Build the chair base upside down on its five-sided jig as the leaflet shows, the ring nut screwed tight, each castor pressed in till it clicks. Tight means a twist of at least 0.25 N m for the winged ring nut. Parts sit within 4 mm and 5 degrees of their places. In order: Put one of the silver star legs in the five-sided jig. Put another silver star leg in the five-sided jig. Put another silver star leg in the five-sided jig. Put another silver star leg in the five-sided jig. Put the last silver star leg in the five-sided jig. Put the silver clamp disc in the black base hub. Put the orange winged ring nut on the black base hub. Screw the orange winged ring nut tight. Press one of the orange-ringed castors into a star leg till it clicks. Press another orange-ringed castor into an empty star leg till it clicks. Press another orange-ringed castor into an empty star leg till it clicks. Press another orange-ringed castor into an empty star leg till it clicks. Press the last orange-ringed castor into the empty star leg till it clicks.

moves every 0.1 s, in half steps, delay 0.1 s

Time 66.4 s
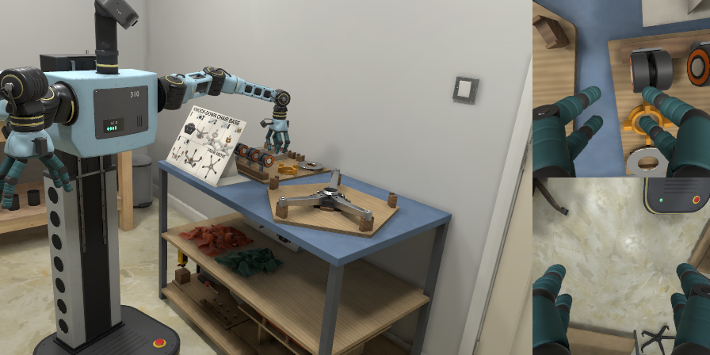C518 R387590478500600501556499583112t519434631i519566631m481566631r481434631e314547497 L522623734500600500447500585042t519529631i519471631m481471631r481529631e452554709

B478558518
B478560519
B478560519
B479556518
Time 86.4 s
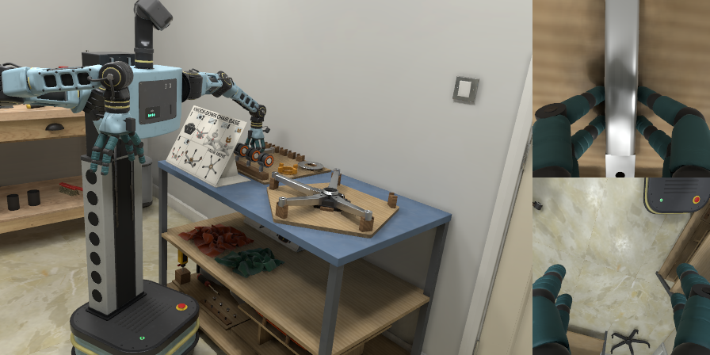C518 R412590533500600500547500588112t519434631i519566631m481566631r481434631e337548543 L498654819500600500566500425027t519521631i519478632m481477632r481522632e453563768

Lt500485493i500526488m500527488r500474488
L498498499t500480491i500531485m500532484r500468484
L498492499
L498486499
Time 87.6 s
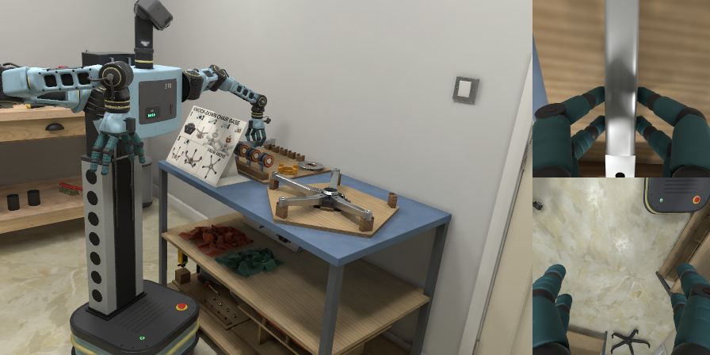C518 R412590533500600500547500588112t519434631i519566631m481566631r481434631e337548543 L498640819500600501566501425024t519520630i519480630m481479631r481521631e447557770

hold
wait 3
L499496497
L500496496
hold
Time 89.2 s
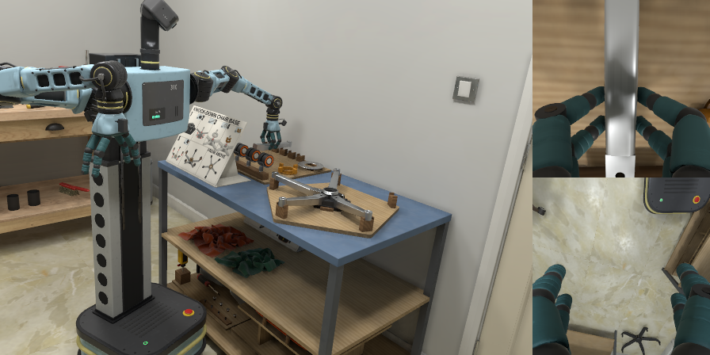C518 R410589524500600500555500584112t519434631i519566631m481566631r481434631e337548540 L523640800500600500559500419024t519520630i519480630m481479631r481521631e466556756

B550492449
B541493458
B527495471
B512498487
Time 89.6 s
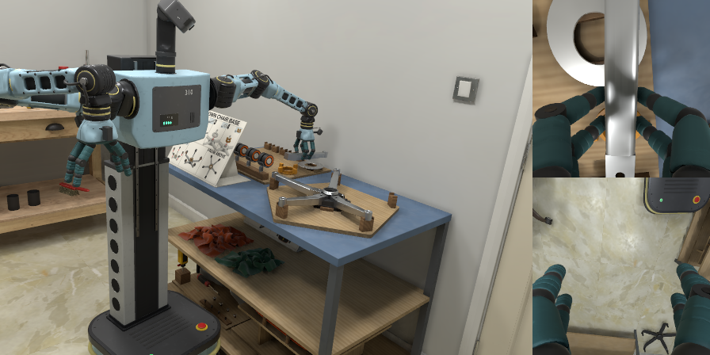C518 R407590508499600500566500575112t519434631i519566631m481566631r481434631e336547536 L559640765500600501546501411024t519520630i519480630m481479631r481521631e496556731

hold
hold
hold
hold
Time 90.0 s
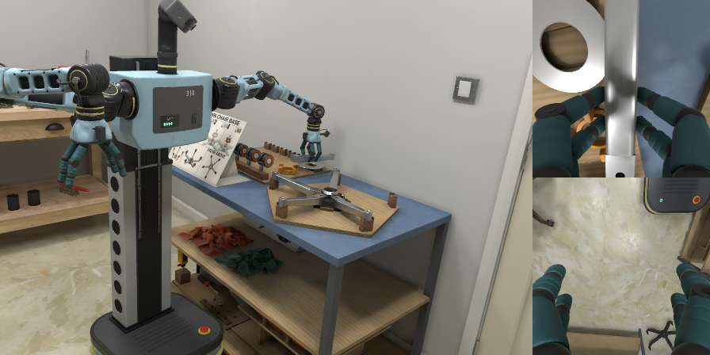C518 R405589507500600500568500573112t519434631i519566631m481566631r481434631e335547535 L563639760500600500544500410024t519520630i519480630m481479631r481521631e500556727

hold
hold
hold
hold
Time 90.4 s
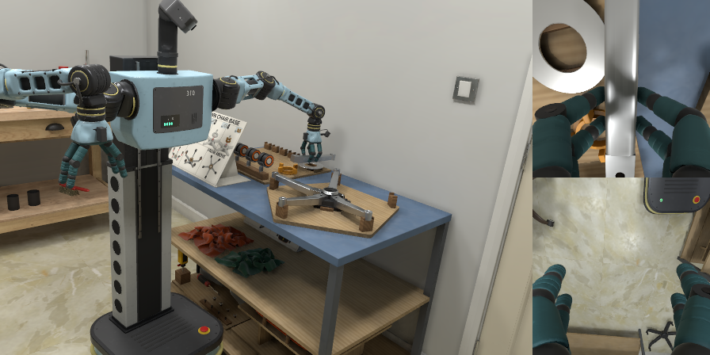C518 R406590506500600500568500573112t519434631i519566631m481566631r481434631e336548535 L563639759500600500544500410024t519520630i519480630m481479631r481521631e500556726

hold
hold
L502492488
L508488475500502498500
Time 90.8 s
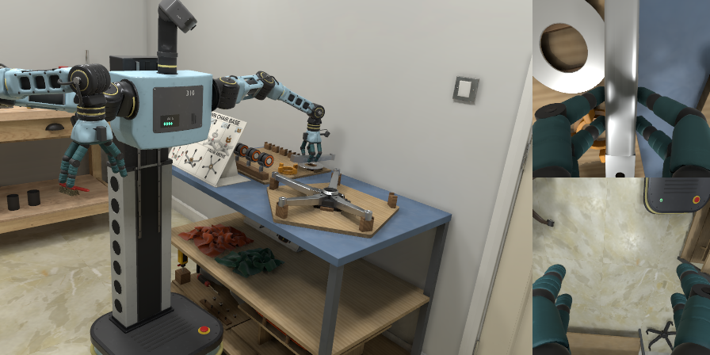C518 R406590507500600500568500573112t519434631i519566631m481566631r481434631e336548535 L563640760500600500544500410024t519520630i519480630m481479631r481521631e500556726

L520482450500506498500
L532476424503510496500
L547468392503514496500
L557462367503516494500
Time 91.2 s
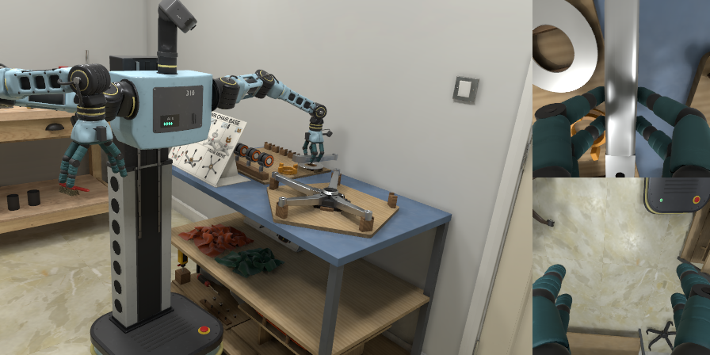C518 R405590507500600500568500573112t519434631i519566631m481566631r481434631e336548535 L566638754501600501542500409024t519520630i519480630m481479631r481521631e499555727

L565460352501516492500
L568464344501518492500e529504484
L569472340501518492500e540518478
L569480339501518492500e553522468
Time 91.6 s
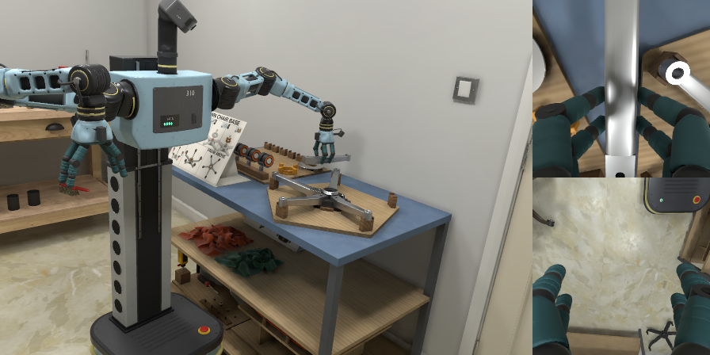C518 R406590506500600500568500573112t519434631i519566631m481566631r481434631e336548535 L576632732504600502534501406024t519520630i519480630m481479631r481521631e502552725

L569486339501518492500e561526459
L569492339501518492500
L569494340501520492500
L569496340501520492500
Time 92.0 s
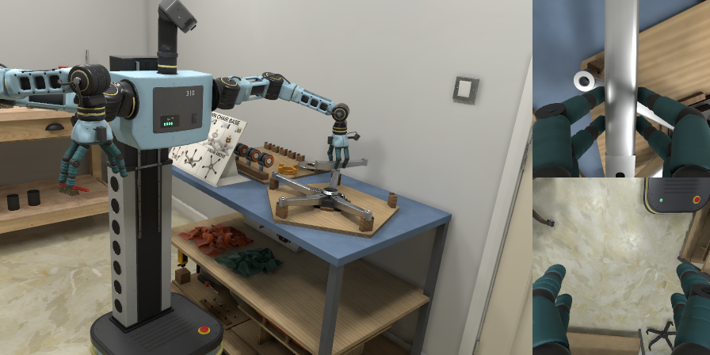C518 R406590506500600500568500573112t519434631i519566631m481566631r481434631e336548535 L588630707508600503524501403024t519520630i519480630m481479631r481521631e511556719

L566496346501518492500
L561496353499516492500
L554498371499514492500
L547502388499514494500
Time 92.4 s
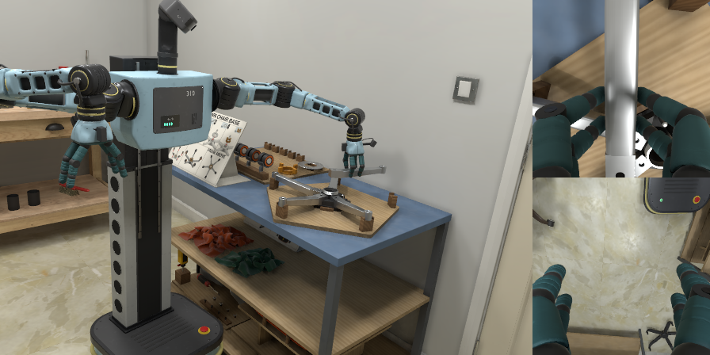C518 R406590506500600500568500573112t519434631i519566631m481566631r481434631e336548535 L599630682511599503514501401024t519520630i519480630m481479631r481521631e522562707

L535512416501510494500
L523524441501508496500
L513532468
L504536484
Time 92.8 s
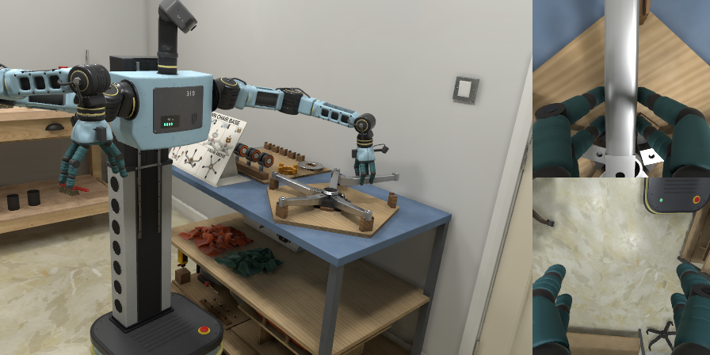C518 R406590506500600500568500573112t519434631i519566631m481566631r481434631e336548535 L606632666514599502508501400024t519520630i519480630m481479631r481521631e529566696

L501532496
L498522500e503502492
L498512500e503498494
hold
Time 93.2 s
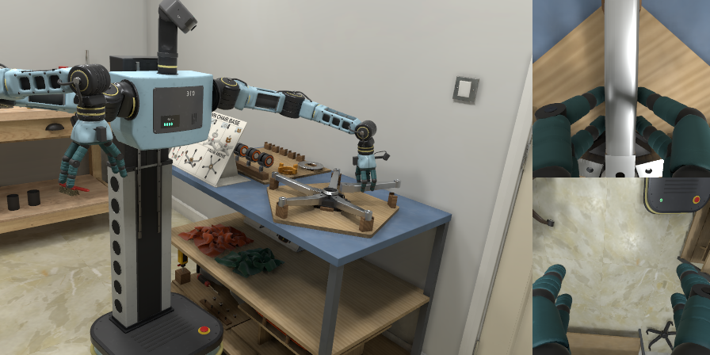C518 R406590506500600500568500573112t519434631i519566631m481566631r481434631e336548535 L607638664514599502507501400024t519520630i519480630m481479631r481521631e530569693

Lt500484494m500532484r500469484
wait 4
L498494502
hold
hold
L496496501
L493496503
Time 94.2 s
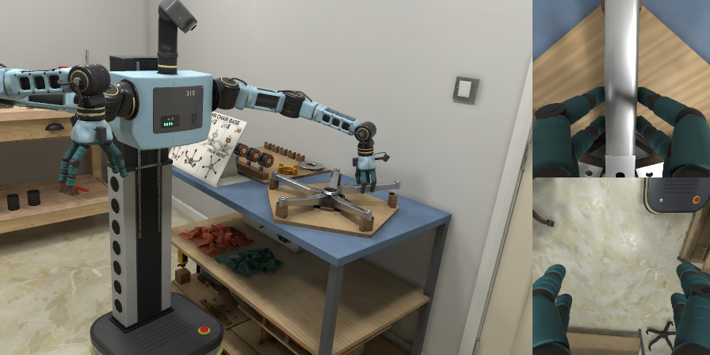C518 R406590506500600500568500573112t519434631i519566631m481566631r481434631e336547535 L607639664515599502507501400024t519520630i519480630m481479631r481521631e530568693

L490500502500500498500
L488502502
L488508502
L490514502
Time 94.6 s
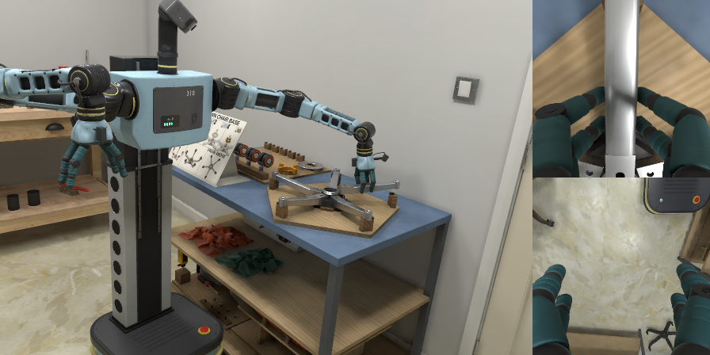C518 R406590506500600500568500573112t519434631i519566631m481566631r481434631e336547535 L606639665515599502507501400024t519520630i519480630m481479631r481521631e530568694

L494522501
L496528499
L496530499
L496530501
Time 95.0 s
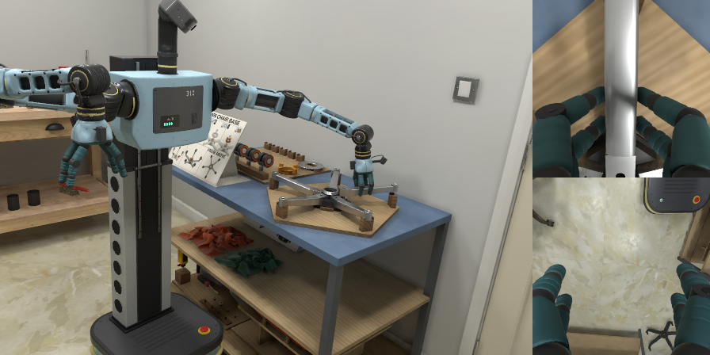C518 R406590506500600500568500573112t519434631i519566631m481566631r481434631e336547535 L606643665515599502507501400024t519520630i519480630m481479631r481521631e529569694

L498522502
L498514502
hold
hold
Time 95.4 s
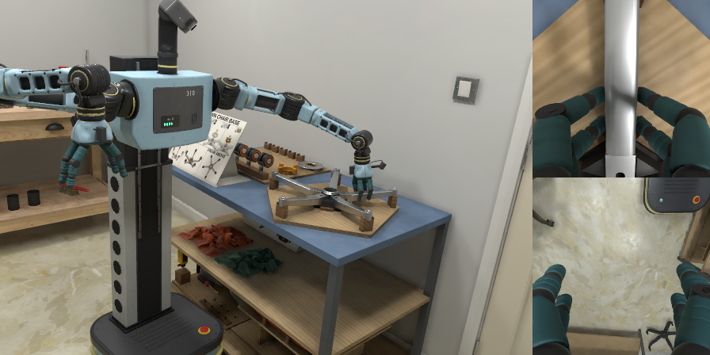C518 R406590506500600500568500573112t519434631i519566631m481566631r481434631e336547535 L605647665515599502507501400024t519520630i519480630m481479631r481521631e530570693

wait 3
L498500500t500488496i500523490m500525489r500475489
Lt500496499i500508497m500509497r500491497
L498498500t500501500i500499500m500499500r500501500
Lt500503500i500497500m500497500r500503500
Lt500503500i500497500m500497500r500503500
hold
hold
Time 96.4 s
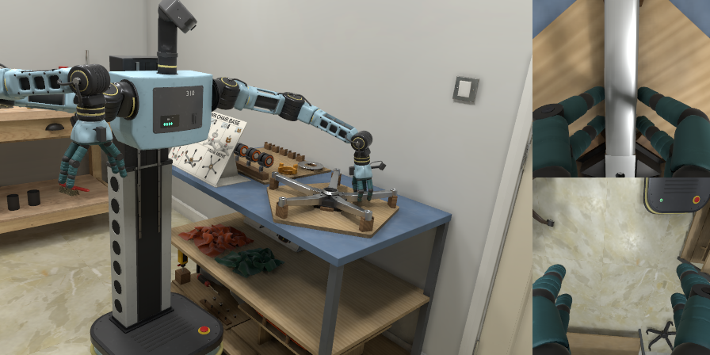C518 R405590506500600500568500573112t519434631i519566631m481566631r481434631e336548535 L605648665515599502507501400031t519524630i519476631m481475631r481524631e530570693

Lt500501500i500498500m500498500r500502500
L498498502t500506501i500494500m500494500r500506500
L498492502t500506501
L498482502t500506501i500495500r500505500
L497462506500498500500
L494448511500494500500
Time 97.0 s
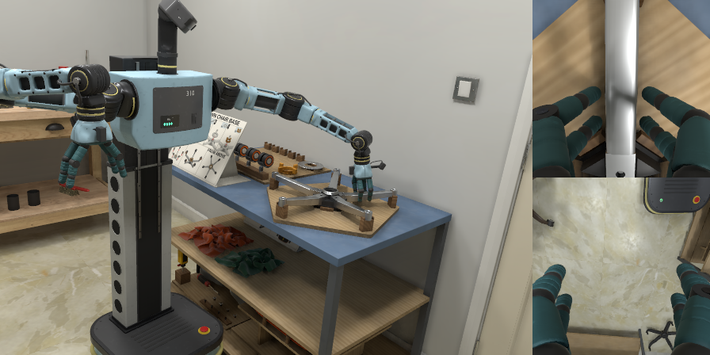C518 R405590506500600500568500573112t519434631i519566631m481566631r481434631e336548535 L605647665515599502507501400043t519530631i519471631m481470631r481530631e530570693

L483438532500480502500
L471440556500464502500
L455450594499442504500
L445462625497424506500
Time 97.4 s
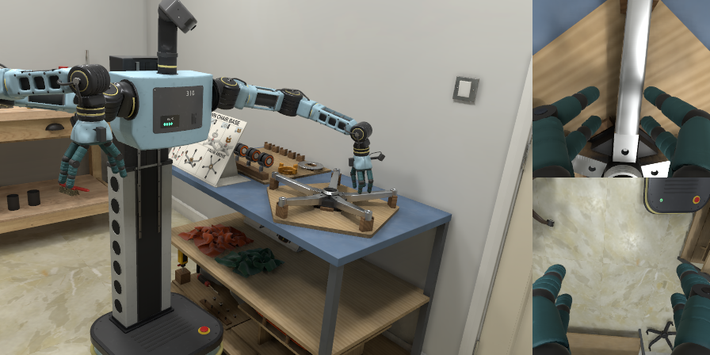C518 R405590506500600500568500573112t519434631i519566631m481566631r481434631e336548535 L604639669515599503516501401045t519531631i519470631m481469631r481531631e528567698

L433474650495408507500
L427480663495400507500t500503500i500496500m500497500r500503500
L424482668495396507500
L424482670495394507500
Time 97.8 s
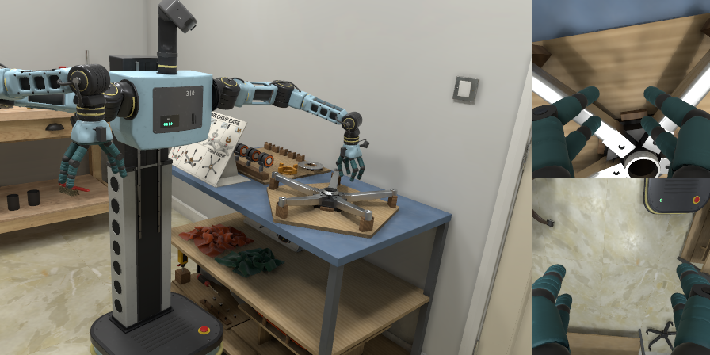C518 R405590506500600500568500573112t519434631i519566631m481566631r481434631e336548535 L594634690510599507557500418046t519531631i519469631m481469631r481531631e519560712

L422484670493394505500e430462558
L421488672493392505500e432472550
L421490672493394503500
L421494672493394503500
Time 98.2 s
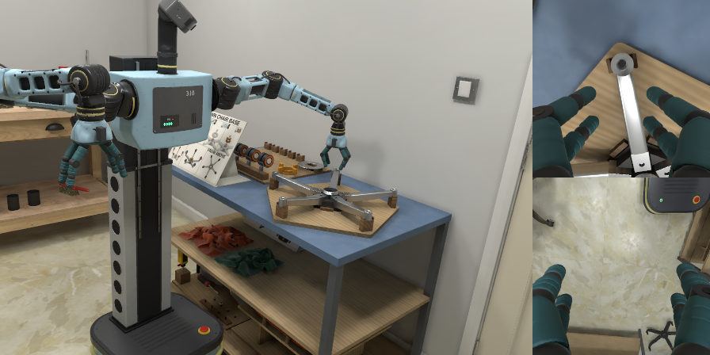C518 R405590506500600500568500573112t519434631i519566631m481566631r481434631e336548535 L582631716503600507593500463051t519534631i519466630m481467631r481533631e507554722

L422498670494396501500
L424498667494396499500
L427500659494402499500
L431500649494408497500
